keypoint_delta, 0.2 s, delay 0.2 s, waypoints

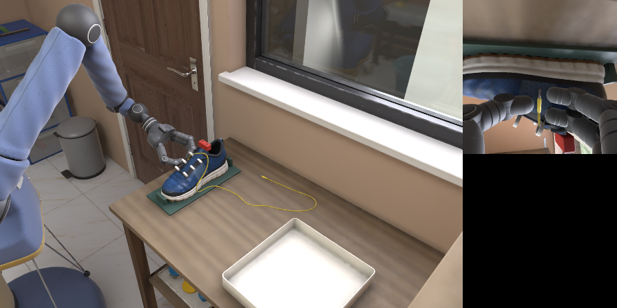R -179 879 1170, 71 46 -53, 63 -9 77, 15, tips 0 -20 159, 15 18 160, -15 18 160. Base. Camera 961, -1 59 81, 100 2 0

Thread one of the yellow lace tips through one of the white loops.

R503501498502500503496501496t500501500i500499500m500499500 B500500501
